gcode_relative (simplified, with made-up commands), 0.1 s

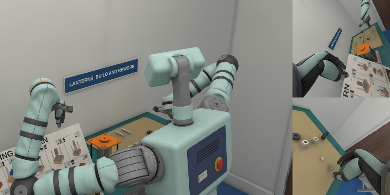R 349 -424 82, 0 1 -100, 1 -100 -1, 24, tips 13 21 105, 20 57 105, 6 58 106. L 425 199 324, 10 -14 -99, -58 80 -17, 9, tips 13 -29 105, 18 -50 105, 4 -50 106. Base. Camera -573 1013 957, 57 -73 -39, -78 -63 5

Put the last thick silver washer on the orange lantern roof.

T1 G91 G1 X-0.6 Y-7.1 Z-11.1 A0.1 B-0.1 C-1.2 S24.2
T2 G91 G1 X0.0 Y0.0 Z0.0 A0.0 B0.0 C0.0 S8.4
